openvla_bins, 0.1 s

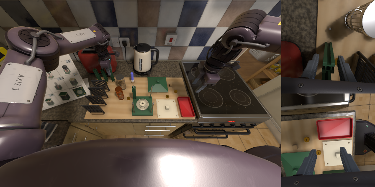R 301 -40 507, 0 54 84, 0 84 -54, 48. L -232 -167 710, 1 54 84, 0 84 -54, 38. Base. Head 0 57. Camera 629, 0 -54 -84

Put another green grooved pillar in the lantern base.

128 128 128 128 128 128 112 128 130 131 128 128 128 89 128 128 128 128 128
